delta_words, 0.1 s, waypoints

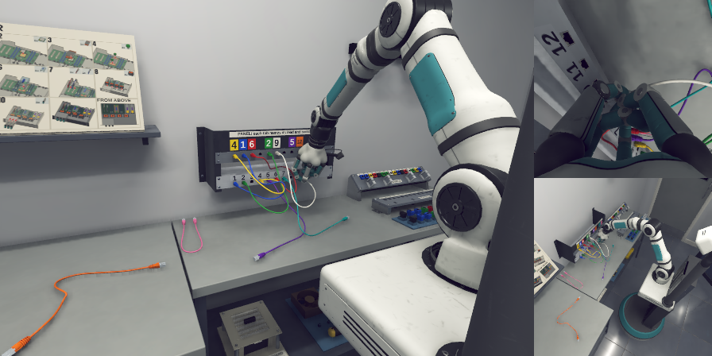R 151 288 1017, -15 92 35, -78 11 -62, 8, tips 0 0 140, -14 5 114, 6 14 141, -8 18 142, 21 7 89. Base. Camera 1308, 0 27 96, 100 -2 0

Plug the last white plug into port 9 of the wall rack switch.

R left 2 away 4 tipaway 0 close 7t500517485i496502493m495485490r503486492l499499504 B500500500
